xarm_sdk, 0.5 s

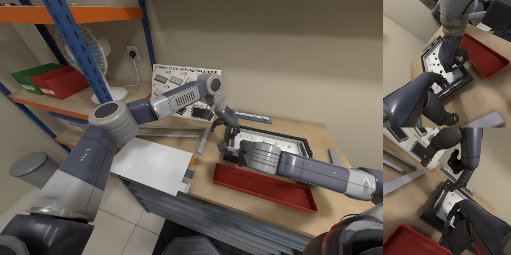R 422 -222 41, 7 -3 -100, 93 -35 7, 9, tips 17 30 106, 18 63 108, 7 44 69, -10 42 60, -22 41 55. L 514 -153 109, 19 12 -98, 29 94 17, 70, tips 14 -4 125, 23 -89 125, 6 -89 125, -10 -40 66, -22 -39 60. Base. Camera 117 -4 513, 73 -2 -68, -3 -100 0
right.set_servo_cartesian([422.4, -222.4, 40.7, 175.7, 0.2, 69.5])
right.set_gripper_position(79)
right.move_thumb(17.4, 29.6, 106.4)
right.move_index(18.1, 63.3, 108.1)
right.move_middle(6.7, 43.8, 68.6)
right.move_ring(-9.8, 42.0, 60.5)
right.move_little(-21.9, 40.5, 54.5)
left.set_servo_cartesian([513.7, -153.2, 109.2, 170.2, 8.3, 161.4])
left.set_gripper_position(622)
left.move_thumb(14.4, -3.7, 124.6)
left.move_index(23.4, -88.8, 125.4)
left.move_middle(6.2, -89.2, 125.2)
left.move_ring(-10.0, -40.3, 65.8)
left.move_little(-21.6, -39.0, 59.6)
base.move(0.0, 0.0, 0.0)

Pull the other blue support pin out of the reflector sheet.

right.set_servo_cartesian([431.9, -245.4, 67.3, 175.7, 0.2, 69.5])
right.set_gripper_position(80)
right.move_thumb(17.4, 30.1, 106.6)
right.move_index(17.6, 63.7, 108.1)
right.move_middle(5.9, 43.5, 74.0)
right.move_ring(-9.8, 42.1, 64.1)
right.move_little(-21.9, 40.6, 57.3)
left.move_thumb(14.5, -3.8, 124.6)
left.move_index(23.4, -89.0, 125.4)
left.move_middle(6.2, -89.4, 125.2)
left.move_ring(-10.0, -40.4, 65.3)
left.move_little(-21.4, -39.0, 59.6)
